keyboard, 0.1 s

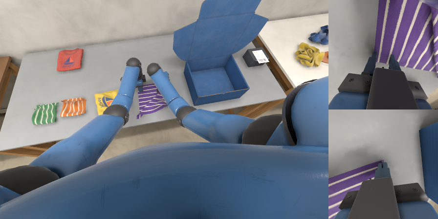R 8 774 543, 29 92 28, 95 -32 7, 2. L -163 781 506, 0 100 0, 17 0 -99, 38. Base. Camera 1594, 0 92 40, 100 0 0

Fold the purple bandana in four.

R> z2 L> f1 s1
